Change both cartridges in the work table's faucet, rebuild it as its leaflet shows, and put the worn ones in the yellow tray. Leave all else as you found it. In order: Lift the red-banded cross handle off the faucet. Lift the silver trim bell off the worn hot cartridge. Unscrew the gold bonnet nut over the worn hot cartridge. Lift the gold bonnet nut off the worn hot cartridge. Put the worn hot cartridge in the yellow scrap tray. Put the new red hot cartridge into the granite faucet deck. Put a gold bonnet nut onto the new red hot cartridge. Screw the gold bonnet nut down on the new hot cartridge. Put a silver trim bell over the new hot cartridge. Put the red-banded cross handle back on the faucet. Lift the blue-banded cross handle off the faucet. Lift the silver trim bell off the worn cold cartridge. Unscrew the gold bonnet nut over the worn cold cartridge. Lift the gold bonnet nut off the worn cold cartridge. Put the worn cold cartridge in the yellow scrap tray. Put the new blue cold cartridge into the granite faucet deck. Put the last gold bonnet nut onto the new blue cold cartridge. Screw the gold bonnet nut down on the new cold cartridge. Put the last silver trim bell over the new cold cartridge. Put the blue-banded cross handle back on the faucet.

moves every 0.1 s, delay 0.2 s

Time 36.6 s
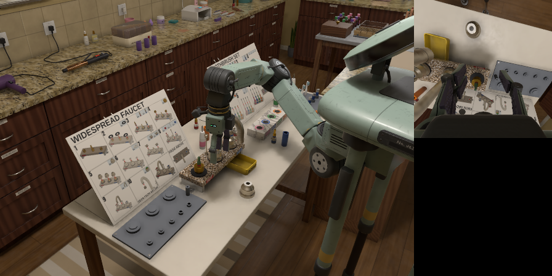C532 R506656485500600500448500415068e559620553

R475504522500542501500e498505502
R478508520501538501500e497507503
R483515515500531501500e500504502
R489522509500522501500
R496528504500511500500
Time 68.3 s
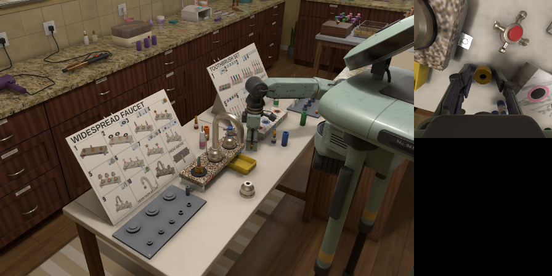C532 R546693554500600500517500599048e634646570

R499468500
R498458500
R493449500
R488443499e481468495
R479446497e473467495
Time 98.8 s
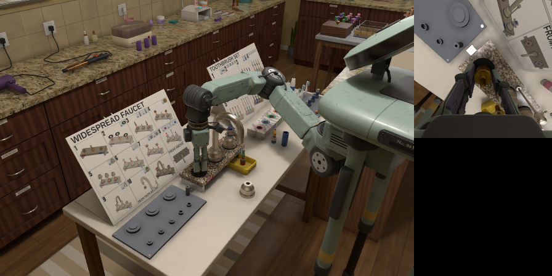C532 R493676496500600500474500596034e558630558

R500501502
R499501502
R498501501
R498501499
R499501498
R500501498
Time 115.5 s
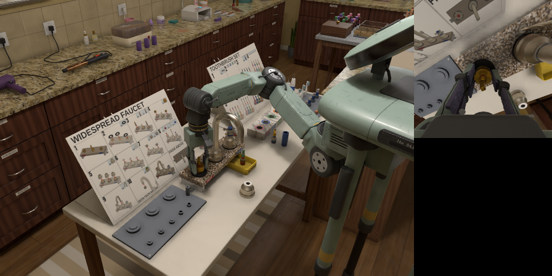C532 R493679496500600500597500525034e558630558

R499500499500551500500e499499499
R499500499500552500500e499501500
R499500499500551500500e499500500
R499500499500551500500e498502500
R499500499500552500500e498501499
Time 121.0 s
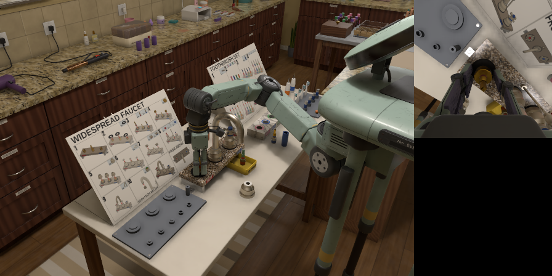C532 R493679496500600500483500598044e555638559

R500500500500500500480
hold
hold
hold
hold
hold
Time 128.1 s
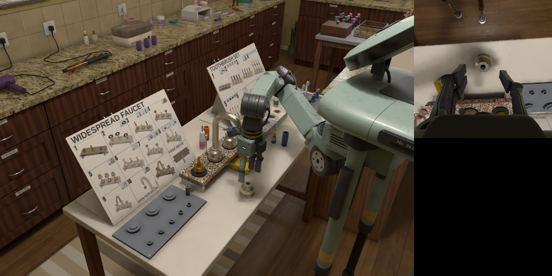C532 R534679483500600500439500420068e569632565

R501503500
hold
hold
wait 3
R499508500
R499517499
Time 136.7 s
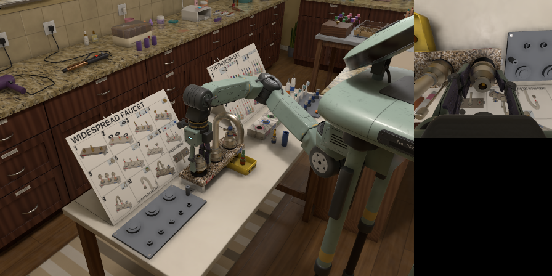C532 R493676497500600500440500420052e555636559

R500502500
R500502500
R500502500
R500502500
R500503500
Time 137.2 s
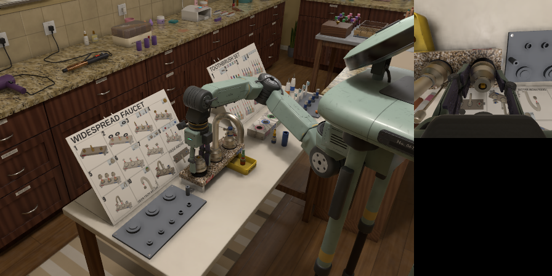C532 R493677496500600500440500420052e555636559

hold
R500502500
hold
hold
R500502501
hold
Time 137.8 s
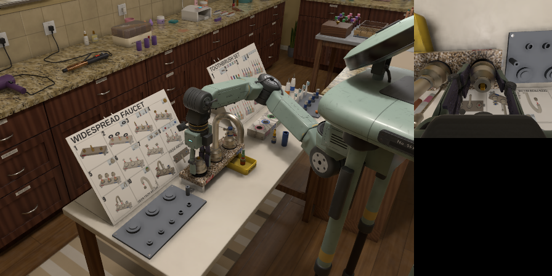C532 R493678496500600500440500420052e555637559

R499501500
R499500500
R499501500
R500502500
R500502500
hold
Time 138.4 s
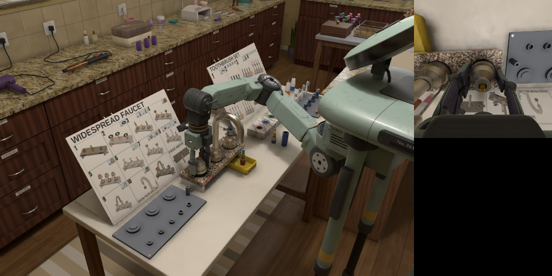C532 R493679496500600500440500420052e555637559

R500501500
R500502500
R500502500
R499502500
R499502500
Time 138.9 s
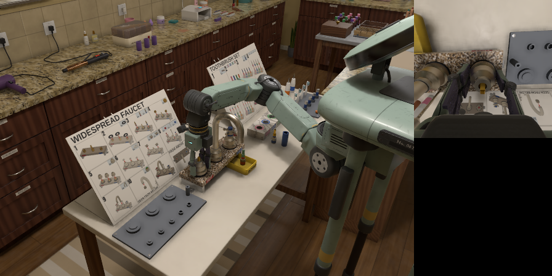C532 R493680496500600500440500420052e555637559

R500503500
hold
R500503500
R500503500500500500500
R500502500
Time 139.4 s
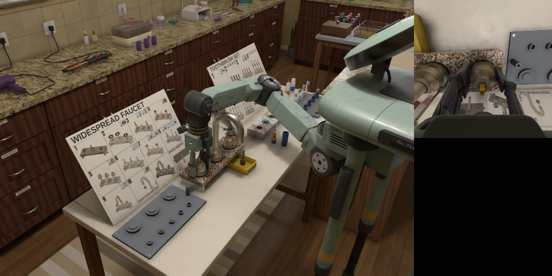C532 R493681496500600500440500420052e555638559

hold
hold
R500500500
hold
hold
hold
hold
R500500500500500500516
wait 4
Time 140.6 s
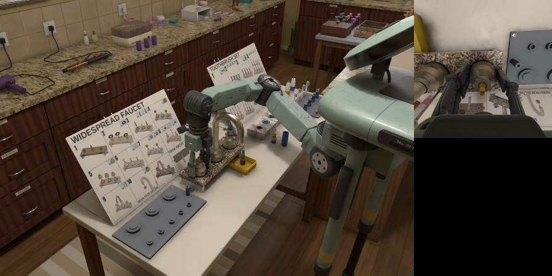C532 R493681496500600500440500420061e555637559

hold
R500499500
R500491500
R500481500
R500473500
R500468500500499499500
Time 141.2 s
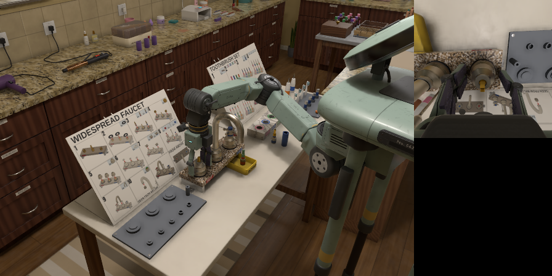C532 R493678496500600500440500420068e555637559

R499466501500497499500
R499466504500494500500
R497470513500490500500
R494474524500485500500
R490481537500479500500e506499504
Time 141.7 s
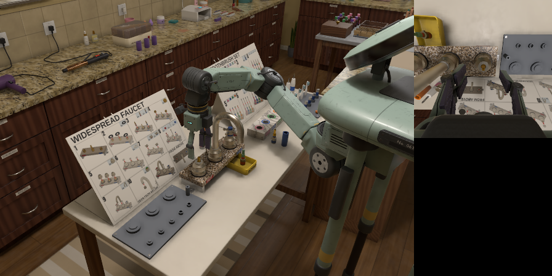C532 R492659499500600500448500415068e556628555

R486486548500473500500e510499506
R485492555500468500500e514495506
R487497557500465500500e513499507
R493500559501463500500e513503509
R501501559501462501500e518501511
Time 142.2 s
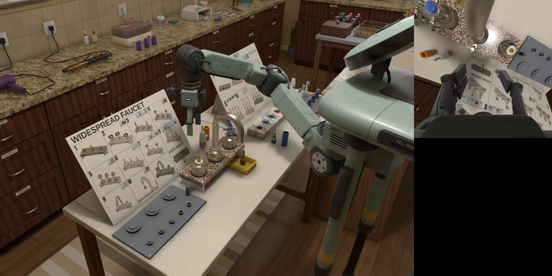C532 R486652521500600499491499400068e560627558

R513501554501462501500e527499513
R525500547501462501500e534498514
R537500540500462500500e542498515
R547500535500460500500e550498515
R552503528500460500500e554502514
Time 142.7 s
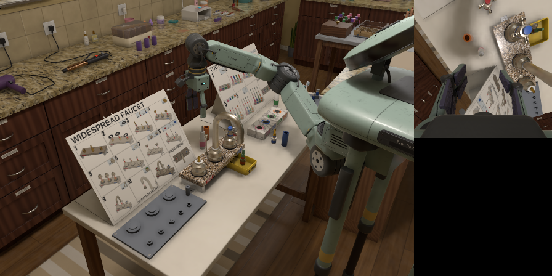C532 R495652552500600500564500423068e577627566

R552508523501462500500e555503510
R546518519500466499500e552502505
R540527516500469499500e546510505
R530537512500472499500e538513504
R521543509500475499500e529517504
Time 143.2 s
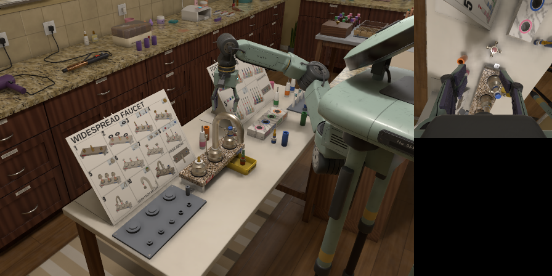C532 R522659564500600500598500482068e606630571

R512540505500480499500e518517504
R506533502499485500500e513508501
R502523501500491500500e508501499
R501515501500495500500e504502500
R500506500500497500500
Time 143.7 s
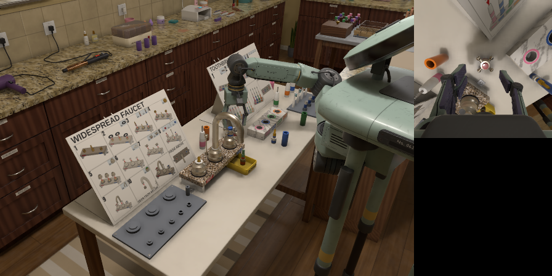C532 R528679567500600500599500516068e617636572

R500501500500499500500
hold
R500500500
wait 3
R499509500500501500497
R499518500
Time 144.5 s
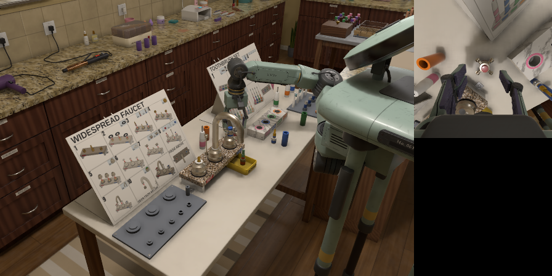C532 R528680567500600500598500518068e617637572

R499523500
R500523500
R500519500
R500513500
hold
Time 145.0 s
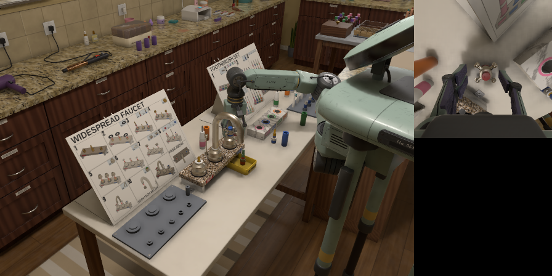C532 R528691567500600500598500517065e617641573

R500502500
hold
hold
R500500500500500500461
hold
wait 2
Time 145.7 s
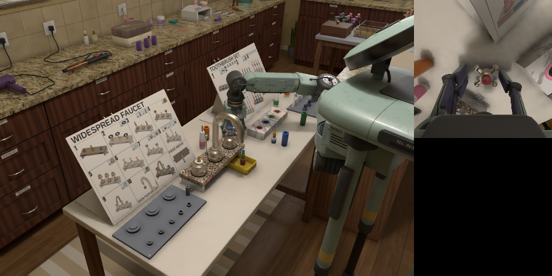C532 R528693567500600500598500517063e617642573

hold
hold
hold
hold
R500498500
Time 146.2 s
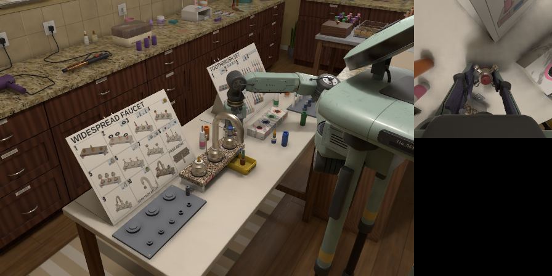C532 R528693567500600500598500517037e617642573

R500489500
R500477500
R499463500
R496452498
R490444496
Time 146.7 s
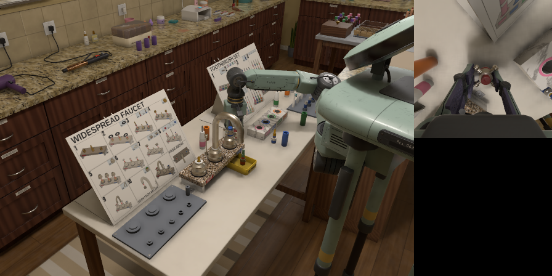C532 R528686567500600500598500517037e617638572

R484444494
R475449490
R467459486
R457472483
R450483480
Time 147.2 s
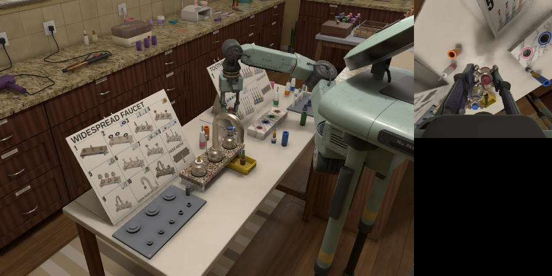C532 R519657564500600500598500517037e602624568

R447492475
R448498469
R455500461
R465501453
R480501446
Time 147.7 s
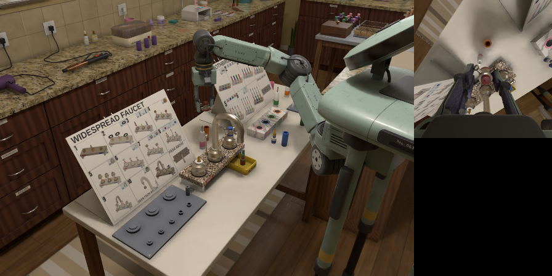C532 R492651550501600500598499517037e573619560

R492501441e479501490
R504501440e486502494
R511503440499499500500
R515507441e490501494
R515513446e484511497
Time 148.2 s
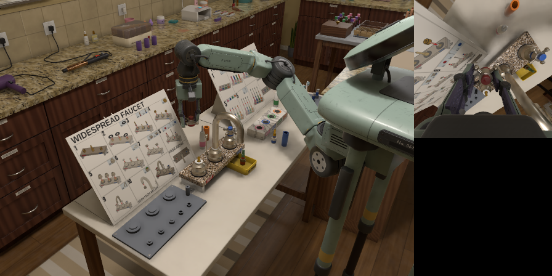C532 R485651519500600501598500518037e563618554

R510520460e486513500
R506524474
R504521487
R502515495
R501508499
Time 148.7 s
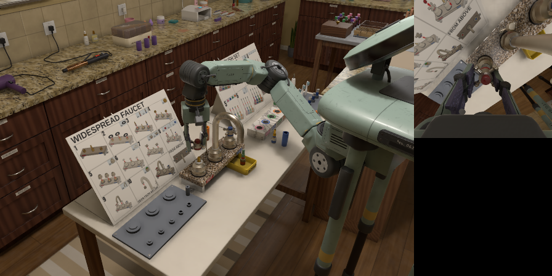C532 R491659497500600500598500518037e558622553

R500502500
hold
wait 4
R500501500
R501503499
R501505499
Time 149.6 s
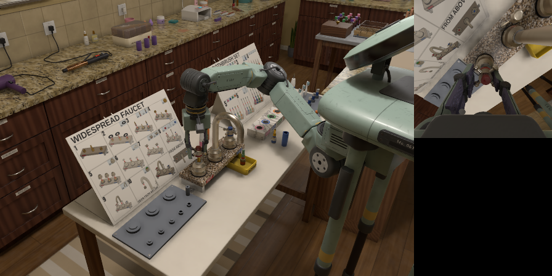C532 R491663496500600500598500518037e557623554

R501505500
R500505501
R500505500
R500505500
R500504500
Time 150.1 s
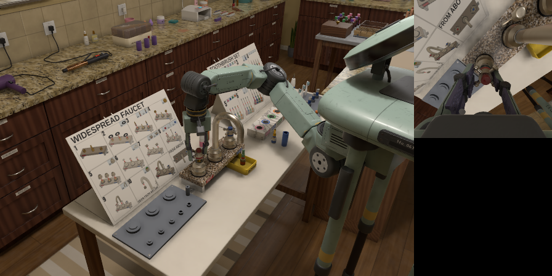C532 R491666496500600500598500518037e557625555

R500504500
R500505500
R500504500
hold
hold
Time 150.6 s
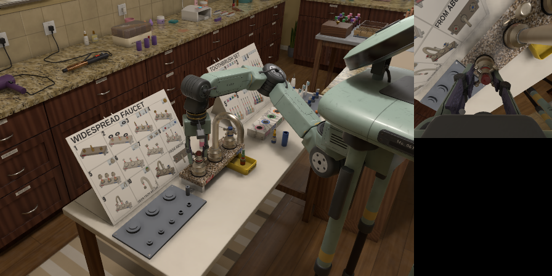C532 R492668496500600500598500518037e557626555

R500504500
R500507500
R500510500
R500512500
R500513500
R500511500
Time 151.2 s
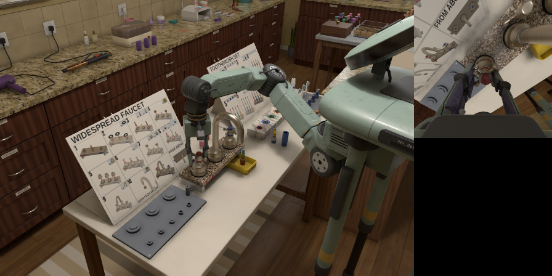C532 R492669496500600500598500518037e557626555

R500509500
R500505500
R500502500
R500499500
R500498500
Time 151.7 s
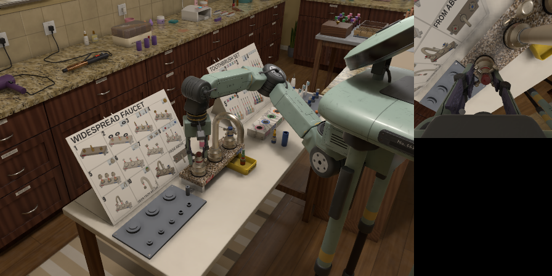C532 R492669496500600500598500518037e557626555

hold
hold
R500499500
hold
hold
hold
R500500500
hold
hold
hold
R500500500500500500529
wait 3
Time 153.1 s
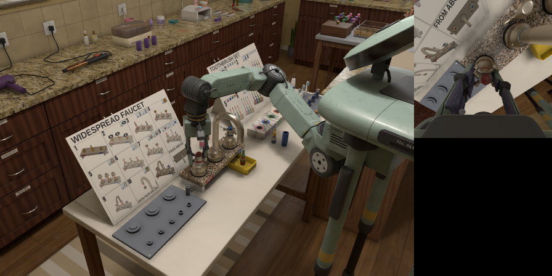C532 R492669496500600500598500518038e557626556

hold
hold
hold
hold
R500498500
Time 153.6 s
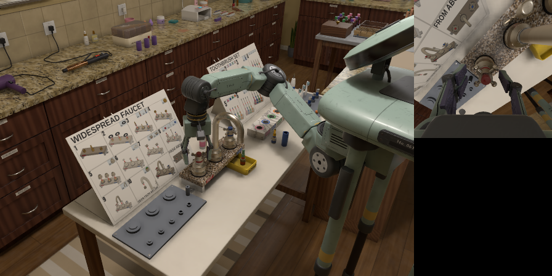C532 R492669496500600500598500518066e557626556

R500488500
R500478500
R499471502
R497470507
R493473518
R489479530
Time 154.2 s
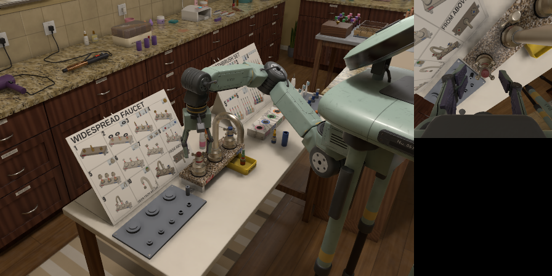C532 R491661496500600500598500518066e558622554

R484486543
R482493552
R486498555
R494500551
R506500541
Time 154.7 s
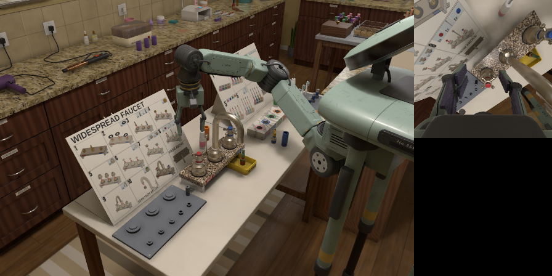C532 R484650518500600499598500518066e560623555

R519501532
R535500522
R548500514
R555502508
R557505504
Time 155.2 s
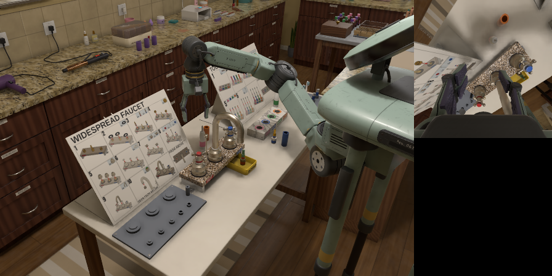C532 R492650536500600500598500518066e571625562

R548508501
R535511500
R520512500
R509511500
R502506499
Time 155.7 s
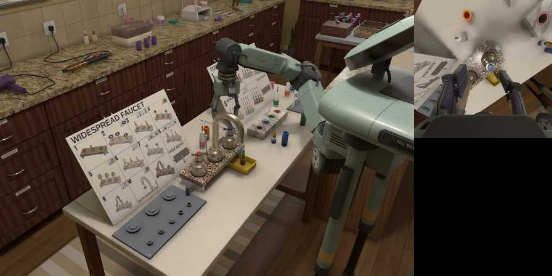C532 R518654538499600501598501518066e595629570

hold
R500500500
hold
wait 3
R500509500e507494498
R500518501e512491497
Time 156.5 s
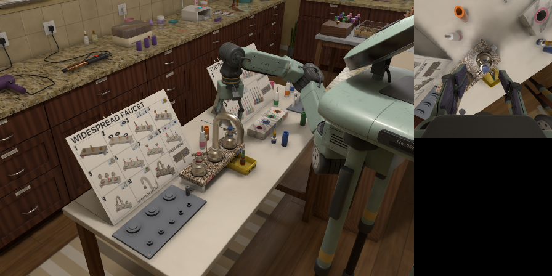C532 R520657538500600500598500518066e597631571

R500523501e510499500
R500524500e505507503
R500519500
R500512500
hold
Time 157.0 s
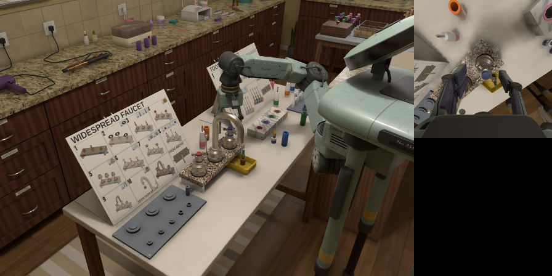C532 R520667538500600500598500518066e601631571

R500502500
R500500500
hold
R500499500500500500460
hold
R500500500
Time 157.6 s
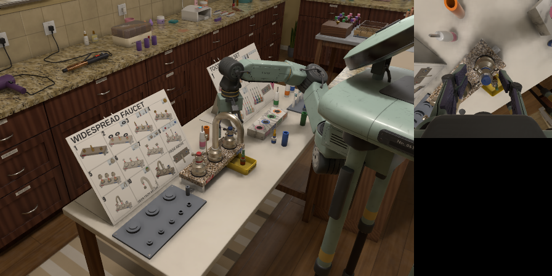C532 R520669538500600500598500518066e601632571

hold
hold
hold
hold
hold
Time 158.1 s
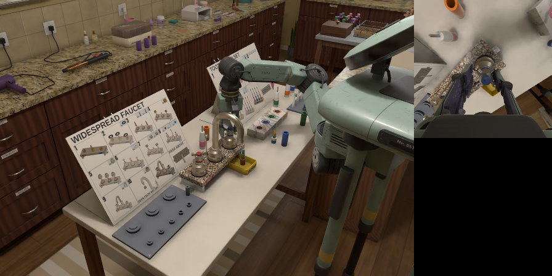C532 R520669538500600500598500518038e601632571

hold
hold
R499498500
R499490500
R501480500
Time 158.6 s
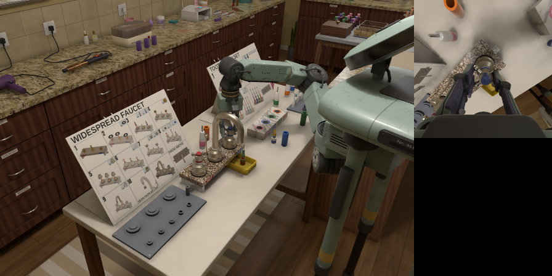C532 R520669538500600500598500518037e601632571

R505477500
R513478500
R528484500
R542491500
R550503500e549506497
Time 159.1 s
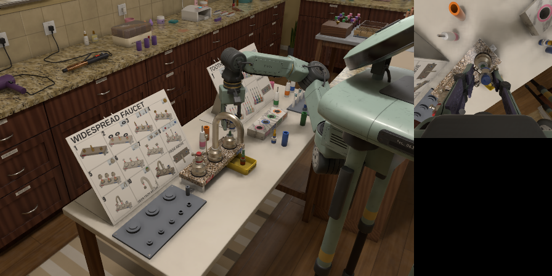C532 R523660538500600500598500518037e602628570

R553514500e559504491
R547526499e553513492
R538537499e548514490
R526548500e539513490
R518553500e527519495
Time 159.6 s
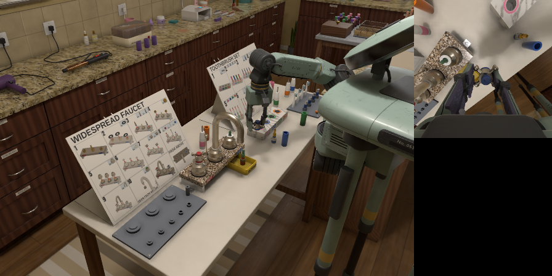C532 R548664538499600501598501518037e629632567

R509548499e515522501
R503537499
R501526499
R500516500
R500507500
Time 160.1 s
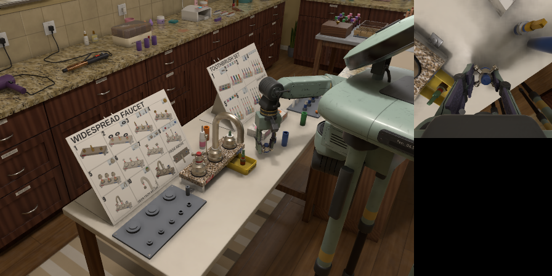C532 R556689538500600500598500518037e641641565

hold
hold
R500500500
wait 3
R500500500500500500531
hold
hold
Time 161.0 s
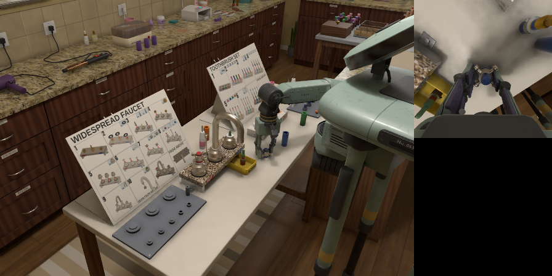C532 R556693538500600500598500518037e641643566

hold
hold
hold
hold
hold
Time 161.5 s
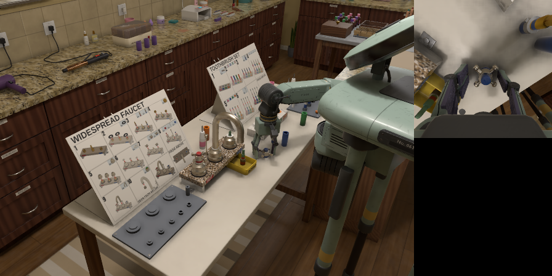C532 R556693538500600500598500518065e641643566

R500496500
R500488500
R500478500
R499469500
R497461500
